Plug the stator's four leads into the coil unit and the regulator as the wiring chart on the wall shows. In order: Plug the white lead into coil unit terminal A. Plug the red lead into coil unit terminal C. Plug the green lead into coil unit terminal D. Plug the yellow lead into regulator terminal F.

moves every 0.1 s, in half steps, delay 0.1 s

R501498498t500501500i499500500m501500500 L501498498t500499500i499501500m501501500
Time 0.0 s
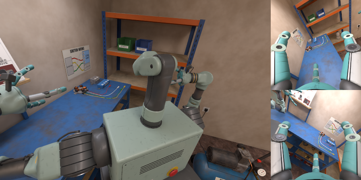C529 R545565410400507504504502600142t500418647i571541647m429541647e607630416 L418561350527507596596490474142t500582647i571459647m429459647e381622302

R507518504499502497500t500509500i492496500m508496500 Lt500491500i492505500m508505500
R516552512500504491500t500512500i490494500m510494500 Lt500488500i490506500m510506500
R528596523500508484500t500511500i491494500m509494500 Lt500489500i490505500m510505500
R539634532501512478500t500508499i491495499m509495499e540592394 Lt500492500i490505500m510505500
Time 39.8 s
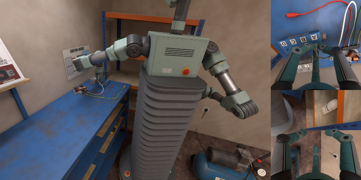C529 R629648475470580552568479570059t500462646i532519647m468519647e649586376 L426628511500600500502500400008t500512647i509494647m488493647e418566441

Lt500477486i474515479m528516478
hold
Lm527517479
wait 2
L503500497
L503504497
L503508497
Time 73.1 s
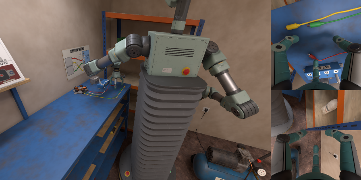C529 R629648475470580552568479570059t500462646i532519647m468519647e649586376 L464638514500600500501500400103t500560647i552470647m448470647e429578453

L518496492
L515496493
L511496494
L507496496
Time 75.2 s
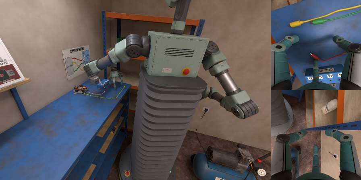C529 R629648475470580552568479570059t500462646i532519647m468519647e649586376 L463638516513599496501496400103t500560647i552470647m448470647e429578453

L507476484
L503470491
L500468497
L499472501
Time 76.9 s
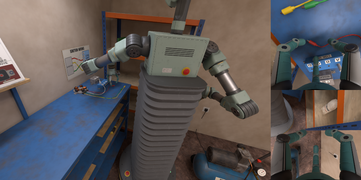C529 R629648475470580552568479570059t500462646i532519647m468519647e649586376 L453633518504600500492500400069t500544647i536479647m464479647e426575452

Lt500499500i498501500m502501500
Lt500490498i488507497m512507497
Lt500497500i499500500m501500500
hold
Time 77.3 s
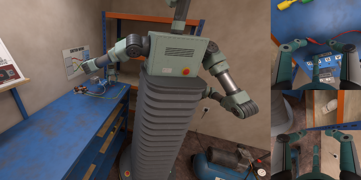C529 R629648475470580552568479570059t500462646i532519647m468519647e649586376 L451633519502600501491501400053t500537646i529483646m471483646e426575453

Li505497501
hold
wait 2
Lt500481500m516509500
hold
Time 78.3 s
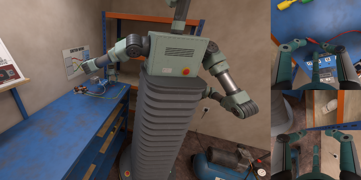C529 R629648475470580552568479570059t500462646i532519647m468519647e649586376 L451633519502600501491501400036t500520647i533481647m482490647e426575453

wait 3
L503504497
L503512497
L503522497
L503526497
L501524496
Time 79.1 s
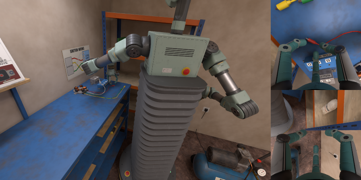C529 R629648475470580552568479570059t500462646i532519647m468519647e649586376 L452635519502600501491501400035t500519647i533481647m483490647e427576452

L503522497
L501516499
L501514499
L501510499
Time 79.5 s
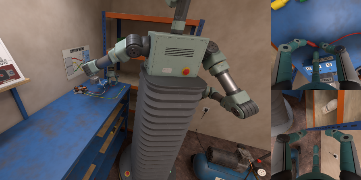C529 R629648475470580552568479570059t500462646i532519647m468519647e649586376 L452639519502600501491501400035t500519647i533481647m483490647e428577452

L501508499
hold
hold
L500500497
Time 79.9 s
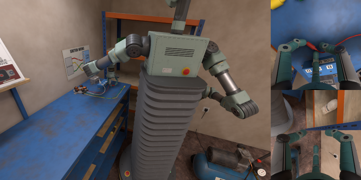C529 R629648475470580552568479570059t500462646i532519647m468519647e649586376 L452640519502600501491501400036t500519647i533481647m483490647e428578452

hold
hold
hold
hold
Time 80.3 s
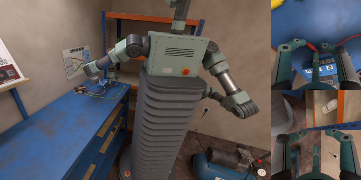C529 R629648475470580552568479570059t500462646i532519647m468519647e649586376 L452641519502600501491501400036t500519647i534481647m483490647e428579452

L499498499499500501500
hold
hold
hold
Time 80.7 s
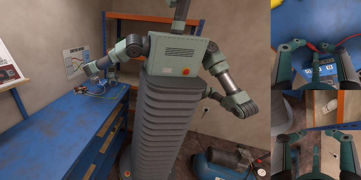C529 R629648475470580552568479570059t500462646i532519647m468519647e649586376 L452641519502600501491501400036t500519647i534481647m483490647e428578452

hold
Lt500491500m509505500
hold
Lm507504500
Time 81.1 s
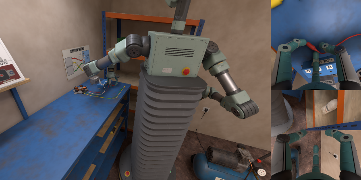C529 R629648475470580552568479570059t500462646i532519647m468519647e649586376 L451641519501600500491501400033t500517647i534481647m484491647e428578452

hold
Lt500499500
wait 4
L500492497503500494500
L498488496507500487500
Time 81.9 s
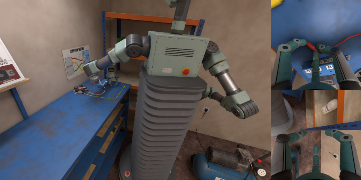C529 R629648475470580552568479570059t500462646i532519647m468519647e649586376 L451641519501600500491501400023t500510647i534481647m491495647e428578452

L496482496511498474500
L494480495516500466500
L494478495520500458500
L494480495523500456500
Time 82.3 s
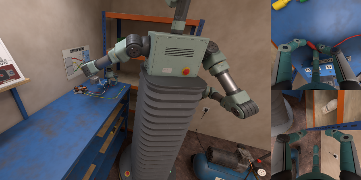C529 R629648475470580552568479570059t500462646i532519647m468519647e649586376 L451639519511599504492505400023t500510647i533481647m491495647e426577448

L494482497521500457500e489502448
L494486497519500463500e495506456
L496490499513500474500
hold
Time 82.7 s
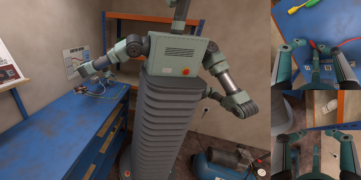C529 R629648475470580552568479570059t500462646i532519647m468519647e649586376 L451637518532593515494518402023t500510647i533481647m491495647e424577440

hold
hold
hold
hold
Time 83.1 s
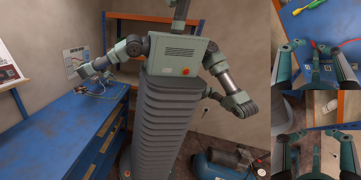C529 R629648475470580552568479570059t500462646i532519647m468519647e649586376 L451636519538591518495521402023t500510647i533481647m491495647e424577438

hold
hold
L504498498
hold
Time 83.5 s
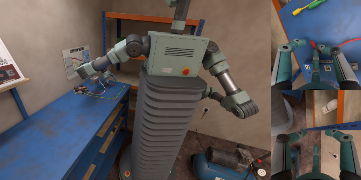C529 R629648475470580552568479570059t500462646i532519647m468519647e649586376 L451636518538591518495521402023t500510647i533481647m491495647e424577438

hold
hold
hold
Li484509501
hold
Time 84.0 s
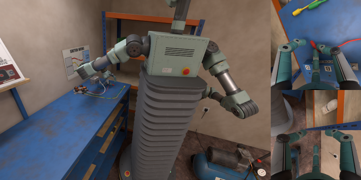C529 R629648475470580552568479570059t500462646i532519647m468519647e649586376 L451636519538591518495521402023t500510647i533481647m491495647e424577438

Li484509499
hold
hold
hold
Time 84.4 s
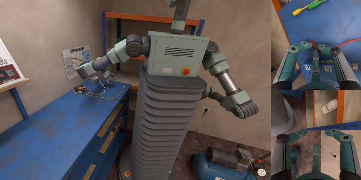C529 R629648475470580552568479570059t500462646i532519647m468519647e649586376 L451636519538591518495521402010t500510647i517490647m491495647e424577438

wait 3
L499472501493498510500i496502500
L495448506488496522500
L485422516480494536500i496502500
L474410525474492547500i496503500
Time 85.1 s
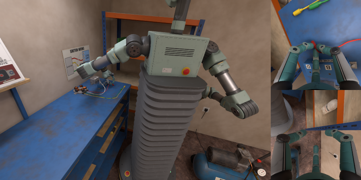C529 R628648475470580552568479570059t500462646i532519647m468519647e649586376 L451634519535592516495519402007t500510647i513492647m491495647e423576440

L460410536472490556500t500493497i492505496m509505495
L446420545471490560500t500491496i492505495m511506494
L432442543469490562500t500495498i498501498m505503497
L423464535470490557500t500499500i502498501m502501500
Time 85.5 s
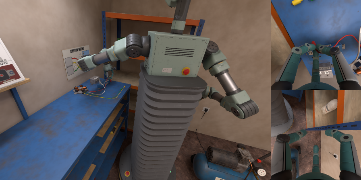C529 R629648475470580552568479570059t500462646i532519647m468519647e649586376 L445622523510599504496504400001t500508646i508496645m493495646e422567453

L427488525476492549500i503498501
L441506516483494536500
L463512509489498523500
hold
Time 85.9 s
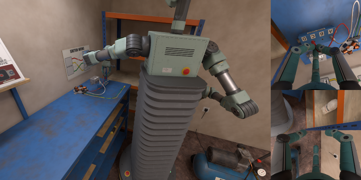C529 R629648476470580552568479570059t500462646i532519647m468519647e649586376 L434619528484598490502490400003t500509647i510494646m493495647e426563465

L494502500
hold
hold
L500502500494500503500
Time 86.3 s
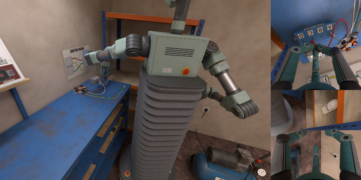C529 R629648475470580552568479570059t500462646i532519647m468519647e649586376 L431620528479597487502488401004t500509647i511494646m493495647e427563467

L499508499490500507500
L499512501486500509500
L499512501486500509500
hold
